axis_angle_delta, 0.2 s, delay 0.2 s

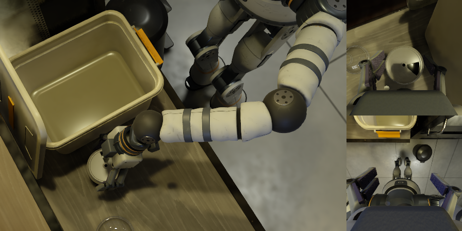R 280 -24 1154, 0 0 -100, 0 -100 0, 120. L 616 226 849, 49 -10 -86, -31 -95 -7, 92. Camera 670 484 1994, -22 -23 -95, -85 52 7

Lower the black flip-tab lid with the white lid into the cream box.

right position: 0.0 0.0 0.0; gripper: 12.0
left position: -0.2 0.8 2.1; gripper: 8.9
